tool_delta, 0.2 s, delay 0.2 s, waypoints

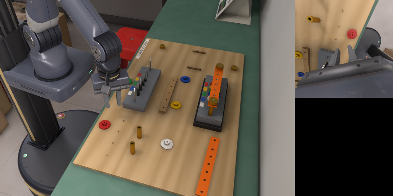R -113 632 623, 0 100 0, -96 0 -28, 27. Base. Camera 1521, 0 70 72, 100 0 0

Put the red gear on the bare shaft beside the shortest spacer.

R519529526500500500500 B500500500
